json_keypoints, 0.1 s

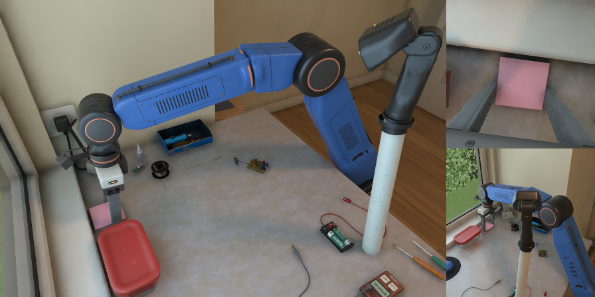R 411 729 765, 1 10 -99, 100 -1 1, 75. Camera -206 752 1418, 68 -38 -63, -48 -88 1
{"arm": {"points": [410.5, 717.0, 884.8, 363.5, 729.8, 765.2, 459.0, 728.5, 765.7]}}

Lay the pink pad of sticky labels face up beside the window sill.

{"arm": {"points": [409.9, 717.1, 882.6, 353.6, 730.1, 762.9, 467.9, 728.5, 763.5]}}
